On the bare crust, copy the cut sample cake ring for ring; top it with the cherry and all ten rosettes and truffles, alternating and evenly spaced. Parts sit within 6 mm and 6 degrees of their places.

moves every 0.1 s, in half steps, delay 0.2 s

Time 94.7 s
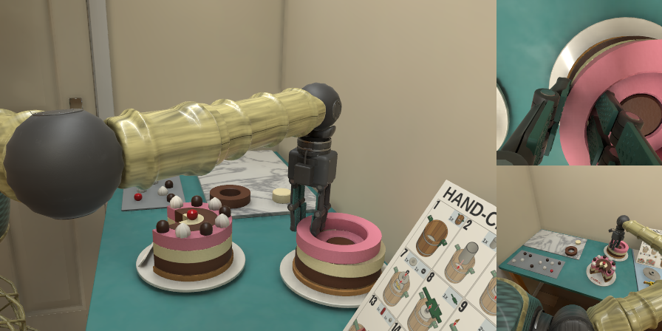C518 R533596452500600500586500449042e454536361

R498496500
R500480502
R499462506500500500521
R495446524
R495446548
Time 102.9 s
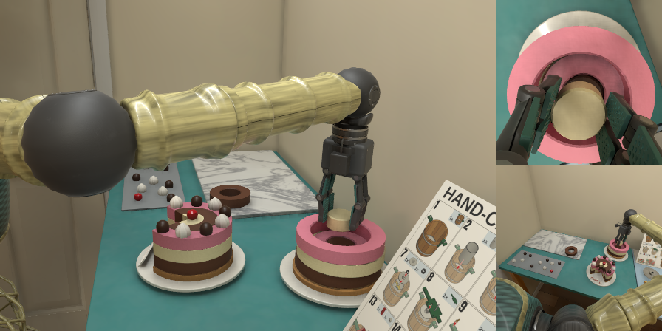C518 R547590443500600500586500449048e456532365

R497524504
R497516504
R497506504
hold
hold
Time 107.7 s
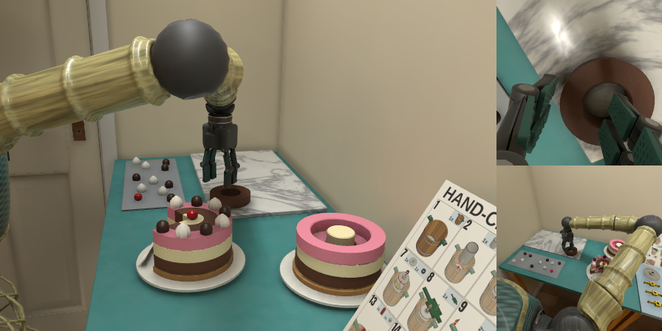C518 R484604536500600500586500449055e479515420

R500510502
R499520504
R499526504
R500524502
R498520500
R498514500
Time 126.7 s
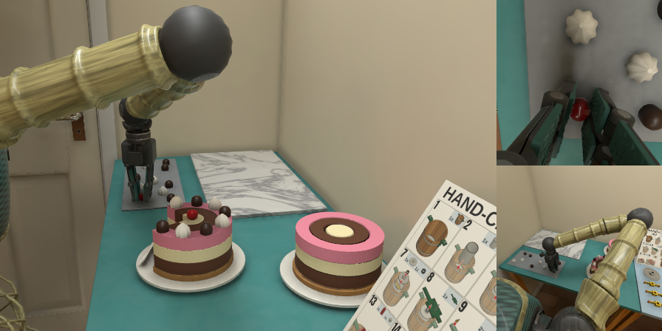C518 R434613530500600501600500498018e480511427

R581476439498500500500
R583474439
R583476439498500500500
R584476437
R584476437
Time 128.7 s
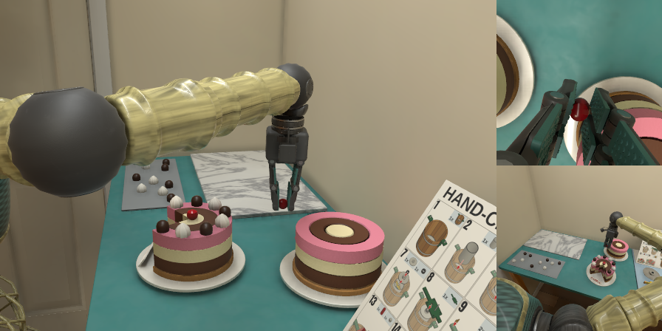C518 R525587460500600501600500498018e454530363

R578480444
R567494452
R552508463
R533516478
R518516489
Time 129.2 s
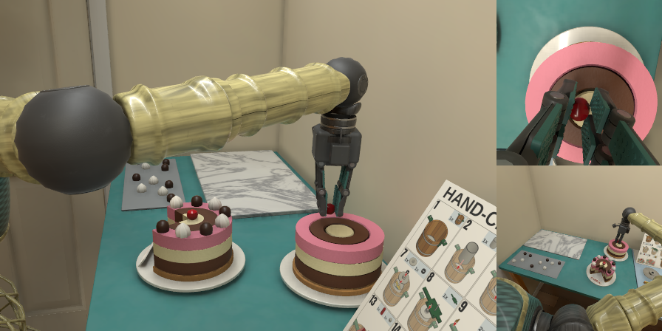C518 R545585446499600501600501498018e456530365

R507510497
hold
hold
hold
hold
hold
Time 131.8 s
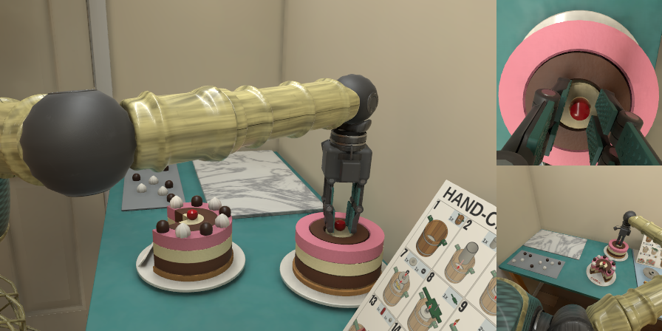C518 R547590444500600500600500498029e456531365

R478456520500498500500
R456460538
R438480557500496500500
R425504569
R418518576498496502500
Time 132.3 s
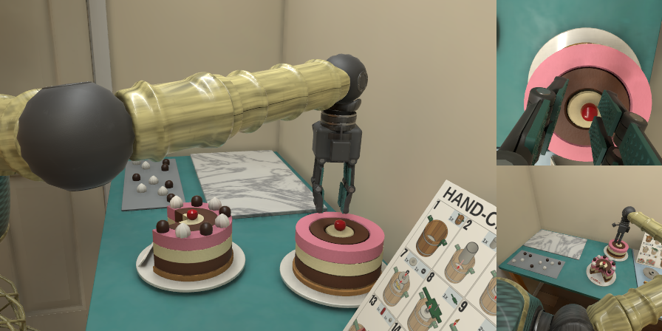C518 R539582452501600501600499500035e456529365

R418518576500496502500
R420518574500496502500
R421518572500496500500e511498514
R421520572502496500500
R421522572502496502500
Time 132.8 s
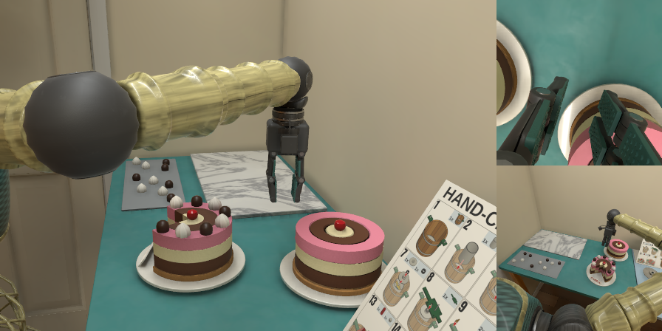C518 R517587472501600499600499503035e457527368

R420518574502496502500
R420516576502496502500
R420518574500496502500
R420520574500494500500
R420520574
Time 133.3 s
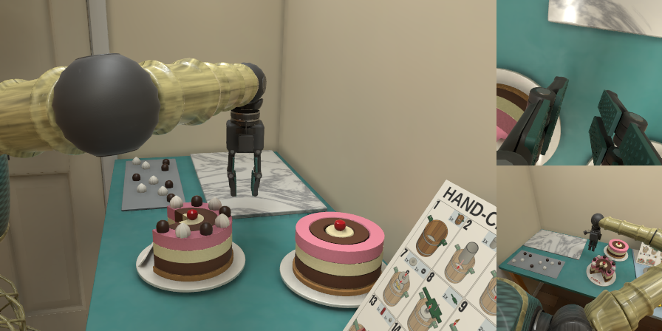C518 R496592492500600499600500507035e463522377

R420518574502496502500e528480556
R420518574502496502500e528482563
R420518574502496500500e529480573
R420518574502496500500
R420518574502496502500
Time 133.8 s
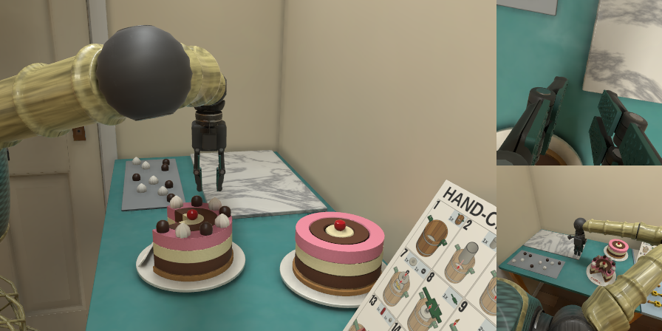C518 R474597511501600500599499511035e470515394

R423518572500496502500
R427520569500496500500
R437522559502496500500
R452522546
R468520530e512506543
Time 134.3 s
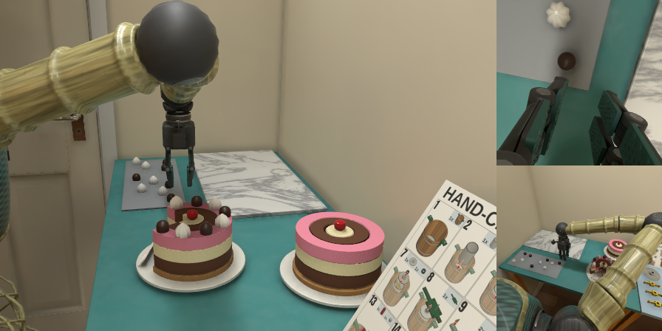C518 R455602530501600499599499515035e476508418

R480518519
R490510510
hold
hold
hold
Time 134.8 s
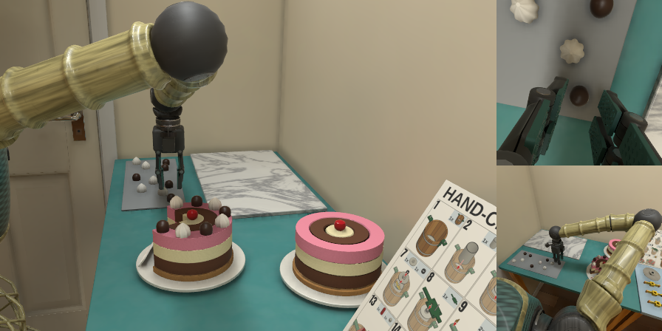C518 R450606535500600500599500515035e478509425

hold
hold
R500500500
R500502498
hold
R500500500
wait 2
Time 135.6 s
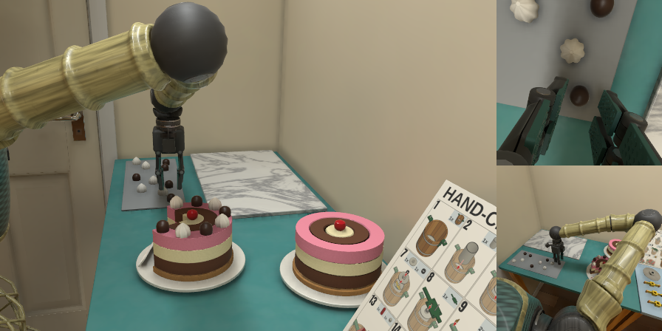C518 R450606534500600500599500515035e478509424

R500512500
R500526498
R500534498
R500532500
R498526502
R500518502
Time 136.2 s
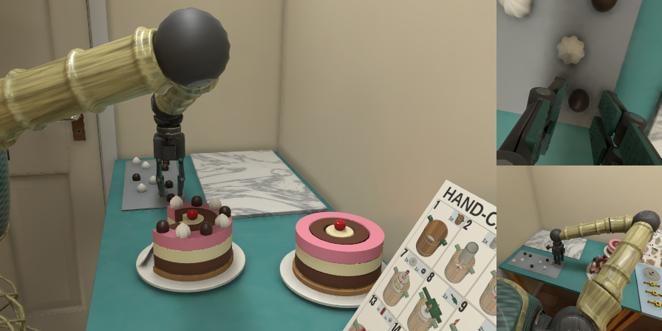C518 R450613534500600500599500515035e480511426

R500508500
hold
R498498500500500500484
hold
hold
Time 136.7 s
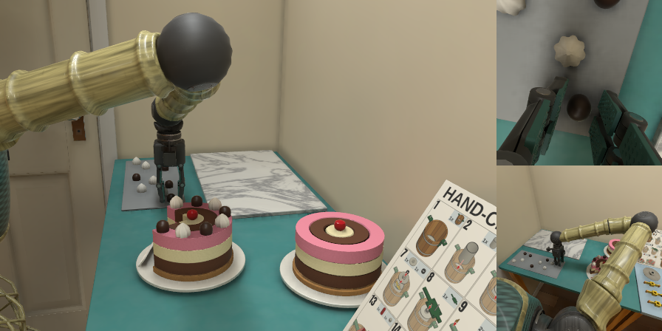C518 R450615534500600500599500515030e480512426

hold
R500498500
R500482500500500500496
R502462498
R513444488
R528438473
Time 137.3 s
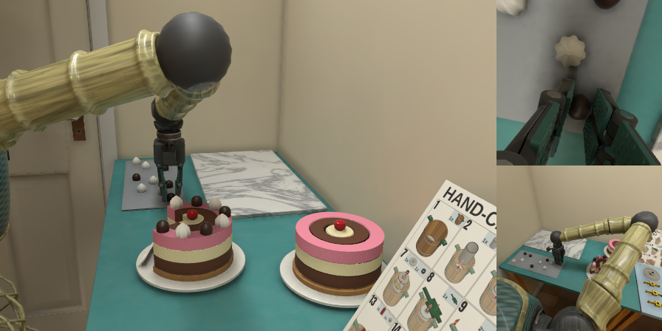C518 R450611534500600500599500515022e479510425

R550452453e482504423
R567472438e481520411
R577482430e477524408
R579482430e475522411
R577480431e475524420
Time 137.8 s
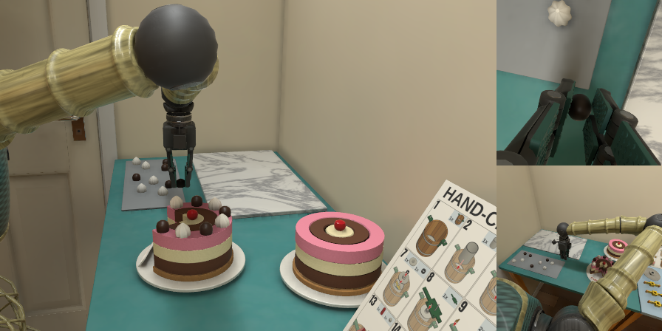C518 R463600522500600501599500515022e474512404

R577480430
R577482430
R577482430
R577482430
R577480430
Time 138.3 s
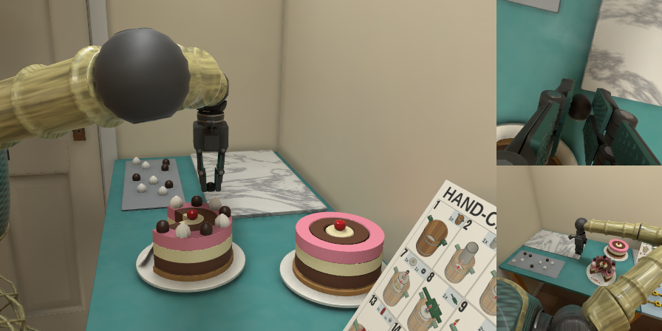C518 R484595503499600501599500515022e466519384

R577482430
R579482430
R579482432e482526466
R577480431
R577482430
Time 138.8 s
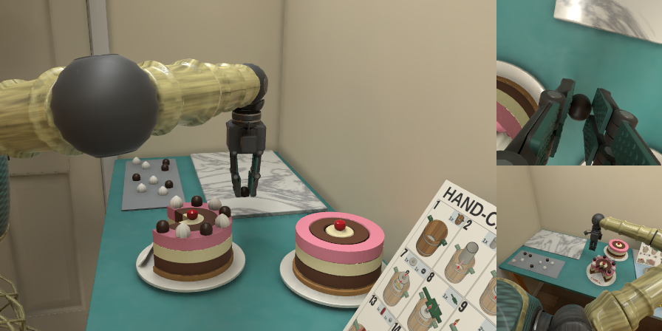C518 R505590483500600501599500515022e460525371

R579480430
R579480430500500498500
R577480430
R577480430
R579480432
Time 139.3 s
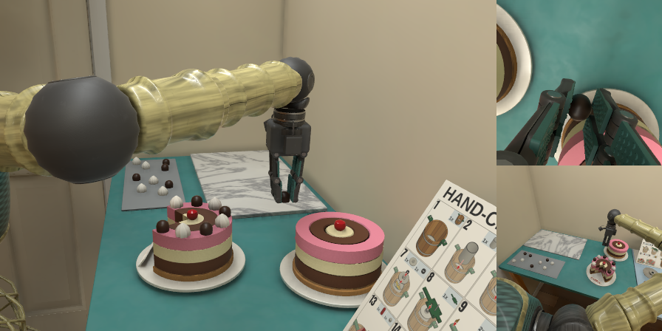C518 R528585462499600501599500515022e456529365

R579482432
R577482431
R575484431
R572488437
R559502448
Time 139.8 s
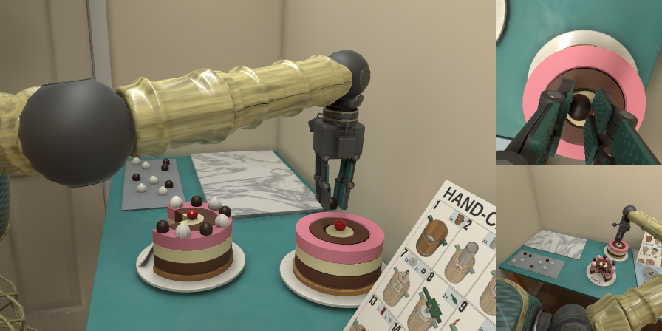C518 R547580445499600501599500515022e456528366

R547514460
R529518475
R517516487
hold
hold
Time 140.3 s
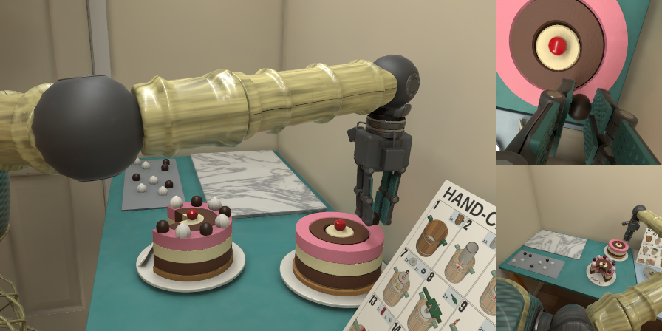C518 R560583433500600501599500515022e458528369

hold
R495498505
hold
hold
R495496505
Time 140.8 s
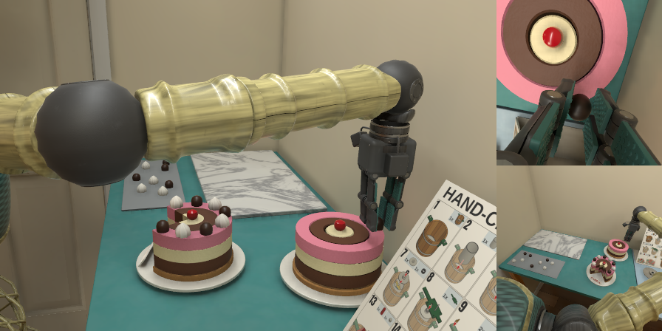C518 R561584432500600500599500515021e458528368

R495496507
hold
R497500504
hold
hold
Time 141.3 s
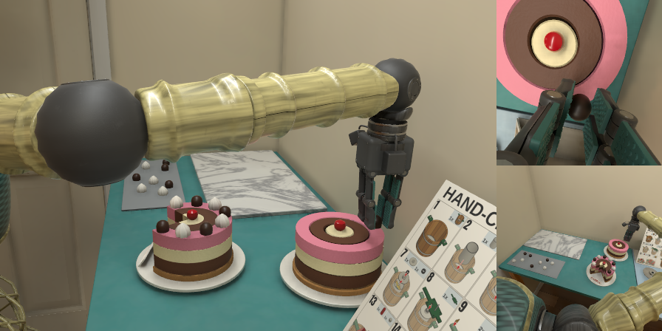C518 R560583433500600500599500515021e458527369

R498512498
R499522496
R501530496
R503530496
R501526496
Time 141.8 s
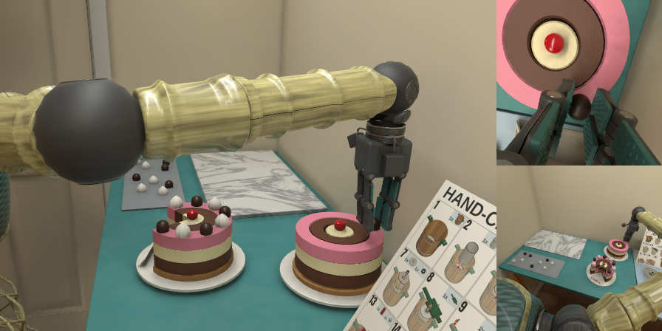C518 R560586433500600500599500515021e458529368

R500516498
R500508500
hold
hold
hold
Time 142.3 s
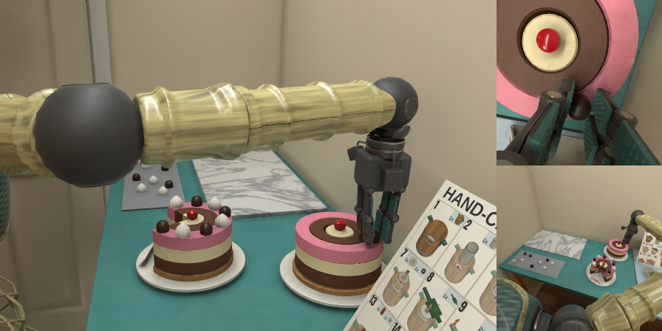C518 R560591433500600500599500515021e458530368

hold
hold
R498496502
hold
hold
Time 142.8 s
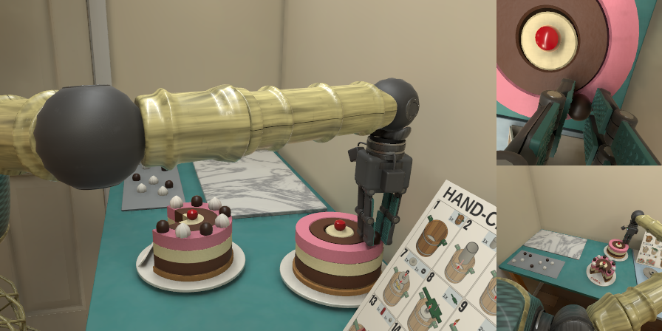C518 R560591432500600500599500515021e458530368

hold
R497498504500500500510
R498498502500500500509
hold
hold
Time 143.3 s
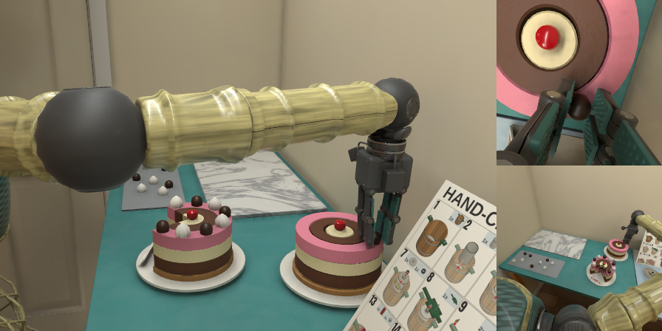C518 R560591432500600500599500515032e458530368

R498490502
R498472502
R490452510500500500508
R477438522e496496497
R457450541500502500500
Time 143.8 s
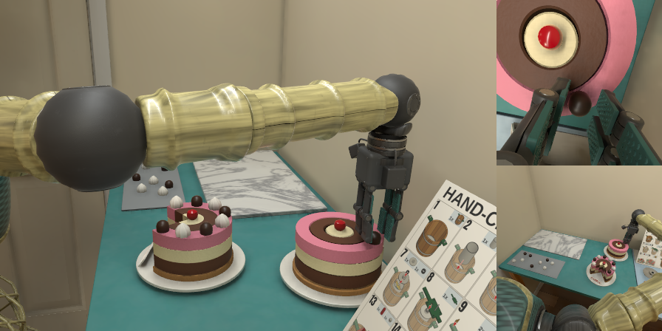C518 R560586432500600500599500515031e458528368

R437482561498506500500
R425506573498508502500
R422516576500506502500
R422518576500506502500
R422518574500506502500
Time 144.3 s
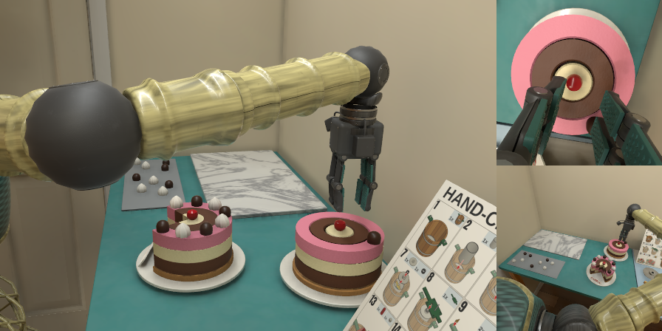C518 R546580446500600500599500511039e456528366

R422518574502506500500
R425520573502508500500
R425520569502508502500
R428522567502506502500
R425522569502506502500e514494521
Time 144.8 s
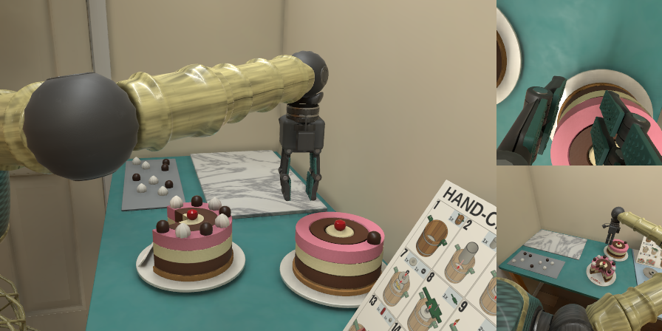C518 R524584467501600499600499505039e457526368

R422518574502506502500
R420516576500506502500
R422514576500508500500
R422516574502508500500
R422518574502506502500
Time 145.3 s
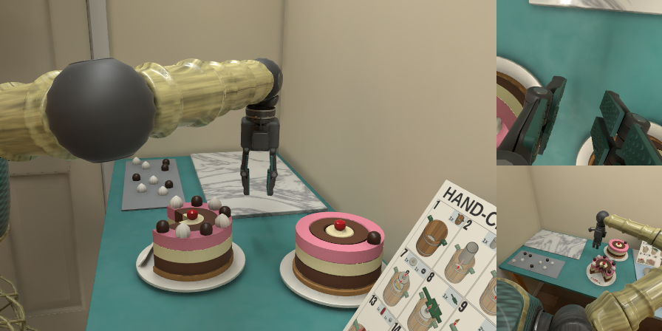C518 R504589487500600499600499499039e462522376

R422518574500506502500e526476552
R422516576500506502500e528478556
R422516574502506500500
R424516575502508500500
R424516575502508500500
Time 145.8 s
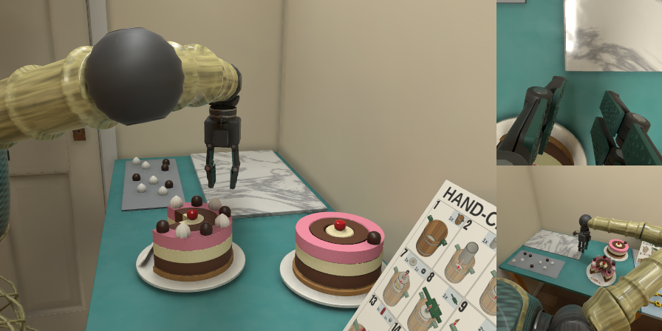C518 R483593507500600499600500493039e469514391

R422518576502506502500
R422518574500506502500e524478586
R422516574500506500500e523480592
R424516575502506500500
R427518571502506500500
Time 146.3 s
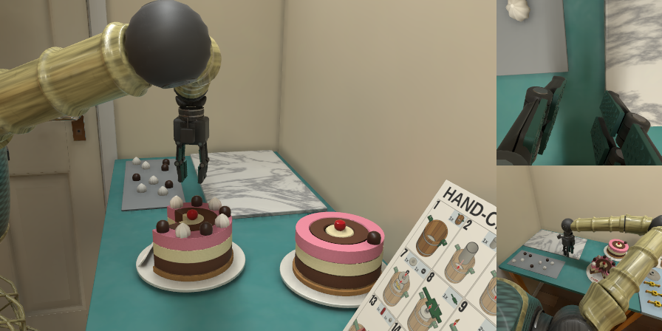C518 R462598527500600499599500486039e475507415

R434518565502506500500
R447520553
R460520539502502502500
R475520524
R487514514
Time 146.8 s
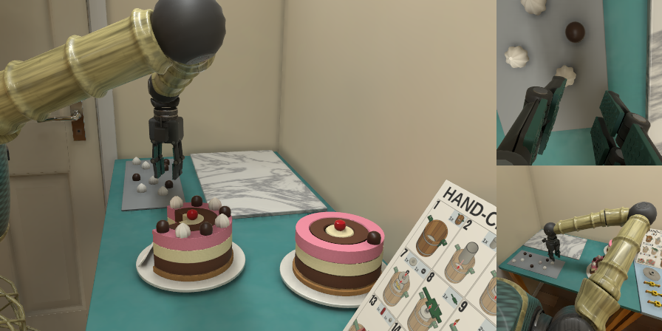C518 R444603544500600500598500481039e478503437

R495506505
hold
hold
hold
hold
R500502498
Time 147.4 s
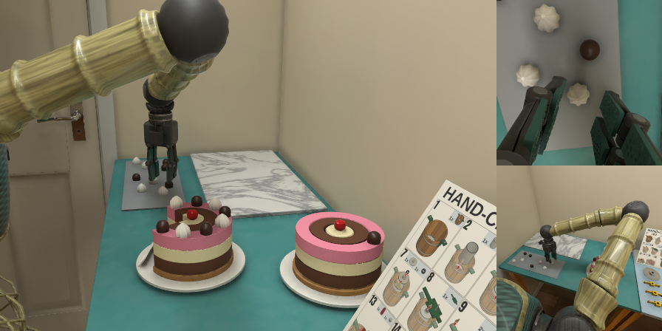C518 R443605546500600501598500481039e478503440

hold
hold
hold
R498514500e504510503
R498530498e507518507
R498538498e508520510
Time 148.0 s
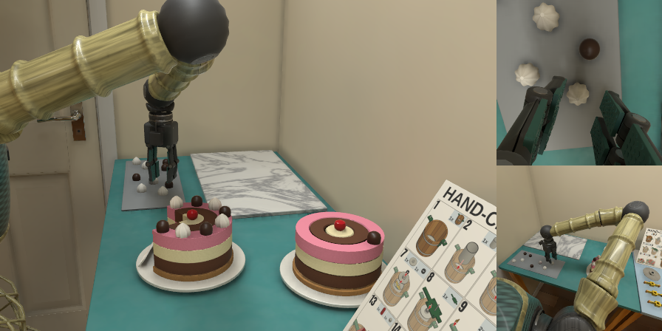C518 R443606546500600501598500481039e479504439

R498536500e506516511
R498530500e504512509
R500520500e503510507
R500510500e504510501
hold
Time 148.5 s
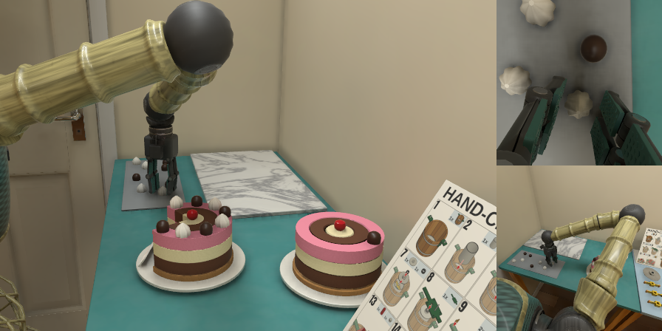C518 R443615545500600500598500481039e480508442

hold
R500498502500502500484
hold
hold
R498500500
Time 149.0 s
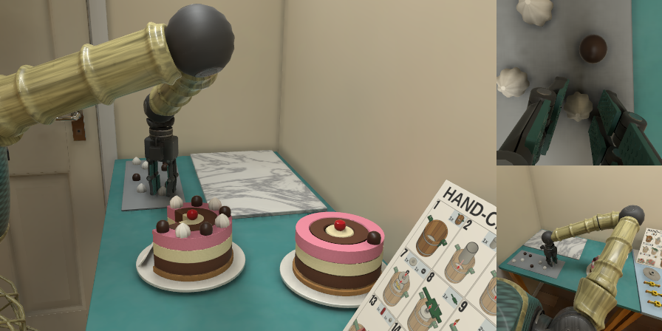C518 R443615545499600500598501480026e480509442

R500498498
R513496488500500500496
R527492475
R549484459
R566478446
R574476437
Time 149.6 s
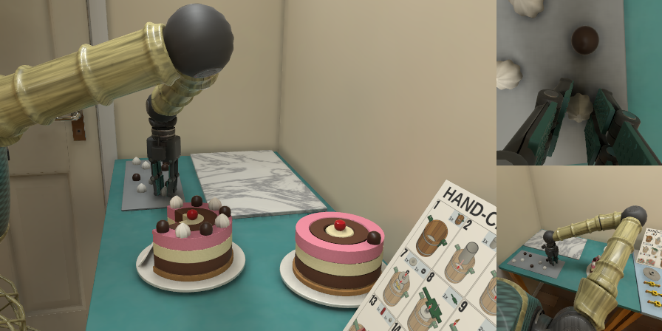C518 R447614541499600501598501480025e480509433

R578474436
R578474434e481514409
R578474434e480520415
R580474434
R580474434498502498500
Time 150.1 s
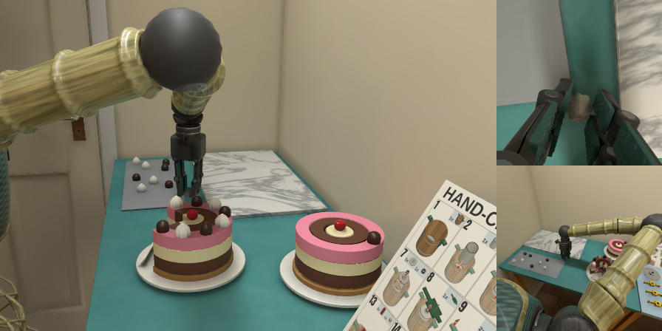C518 R468607524499600501598501480024e475513407

R580474434
R580474434
R580474434
R580474434
R580474434
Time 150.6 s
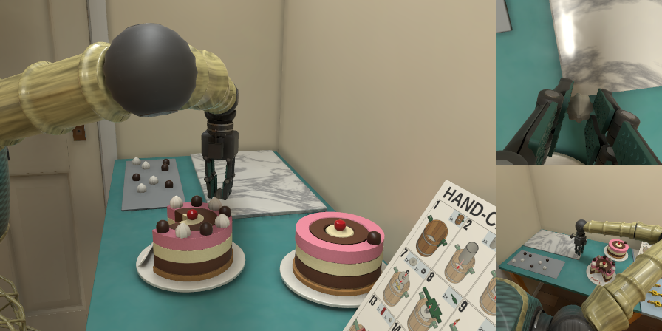C518 R490600506500600501598500480024e468517388

R578474436e483522462
R578474434498502500500
R580474434
R580472434
R580472436
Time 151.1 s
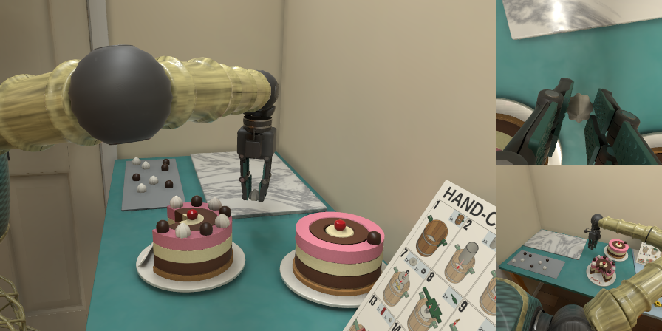C518 R513593485499600501598501479024e463522377

R580474436
R580474434
R580474434500502498500
R580472434
R580472436
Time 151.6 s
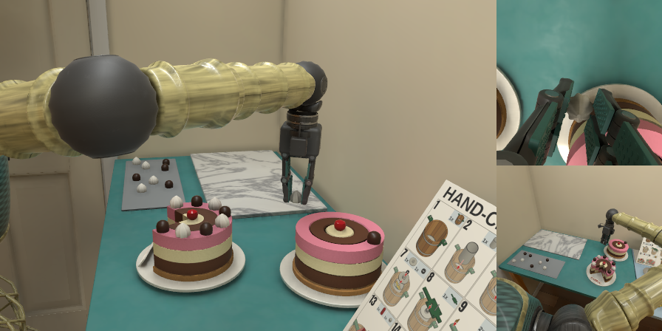C518 R533587469499600500598501479024e460524373

R579472438
R577474438
R575480441
R563494449
R550508463
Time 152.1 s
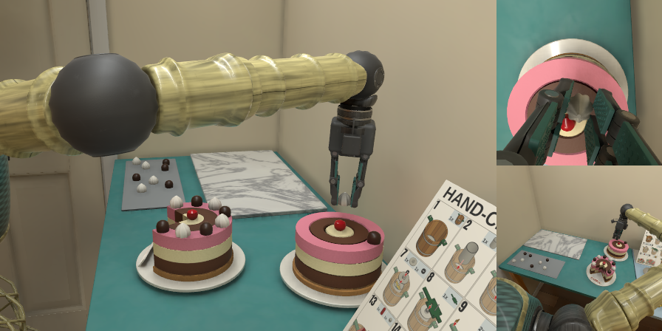C518 R554580450499600501598501478024e462522375

R531516478
R516516489
R507508495
hold
R497498504
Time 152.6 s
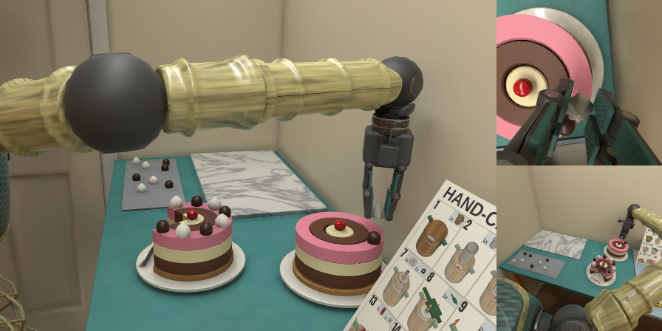C518 R564584442500600500598500478024e463523377

hold
hold
hold
R497498504
R497496504
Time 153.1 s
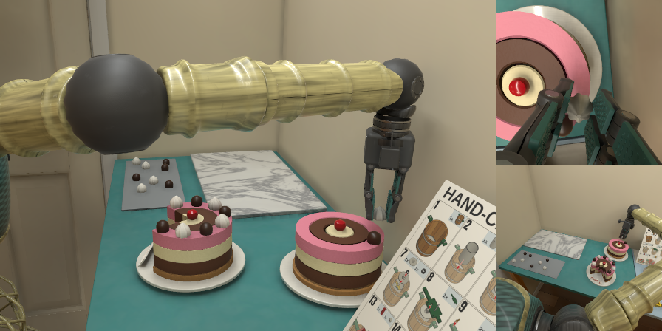C518 R565584442500600500598500478024e463523377

Re500508498
hold
hold
hold
R500510500
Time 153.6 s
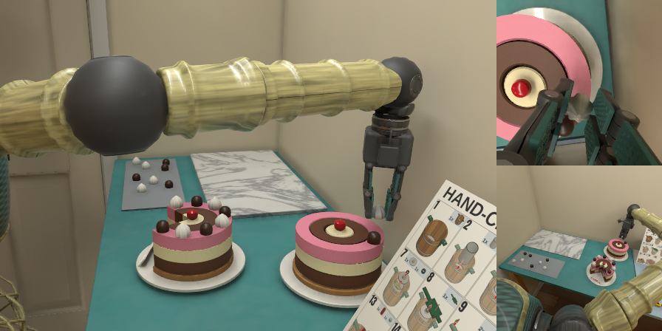C518 R564583443500600500598500478024e463524377

R498520502
R498526502
R498526502
R498520502
R500514502
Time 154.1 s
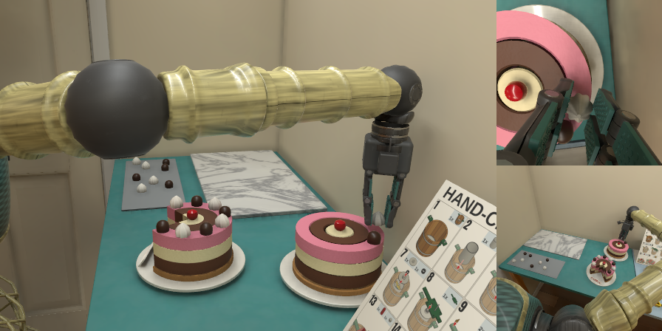C518 R564589442500600500598500478024e464525377

R500506502
hold
hold
R498498502500502500510
hold
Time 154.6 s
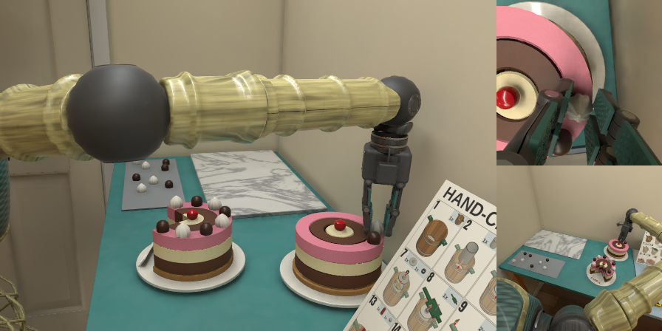C518 R564591442500600500597500478024e464526377

hold
hold
R498494500
R498478502
R497460504
